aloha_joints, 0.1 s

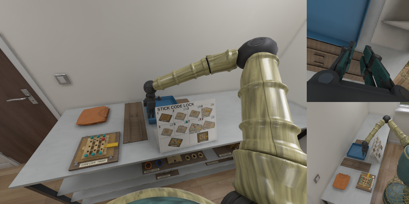R joints 125 37 46 113 -70 -61 -26, 684 -155 964, 0 1 -100, -100 7 0, 23. Torso joints 637. Base. Camera 134 -24 1500, 77 -21 -60, -27 -96 0
[2.184, 0.638, 0.801, 1.966, -1.216, -1.066, -0.451, 0.21, 0.637, 0.000, 0.000, 0.000]

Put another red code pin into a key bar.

[2.197, 0.715, 0.765, 1.947, -1.233, -1.092, -0.538, 0.21, 0.638, 0.000, 0.000, 0.000]
